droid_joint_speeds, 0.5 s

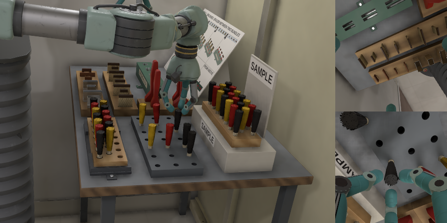R joints 86 15 -91 63 -126 105 80, 612 -95 99, 0 0 -100, -42 91 0, 26, tips 0 -21 147, 18 11 147, -18 10 146. L joints 106 39 -98 81 -116 115 -87, 566 269 248, 0 0 -100, 0 -100 0, 142, tips 0 82 147, 71 -41 147, -71 -41 147. Torso joints 318. Base. Camera 188 -1100 557, 33 85 -40, 94 -32 10

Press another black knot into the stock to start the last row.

[-0.01, 0.00, 0.00, 0.00, 0.00, -0.01, 0.00, 0.82, 0.000, 0.002, 0.001, -0.004, -0.002, 0.000, 0.002, -0.001, 0.001, 0.00, 0.00, 0.00, 0.00, 0.00, 0.00, 0.00, 0.00, 0.000, 0.000, 0.000, 0.000, 0.000, 0.000, 0.000, 0.000, 0.000, 0.000, 0.000, 0.000, 0.000]
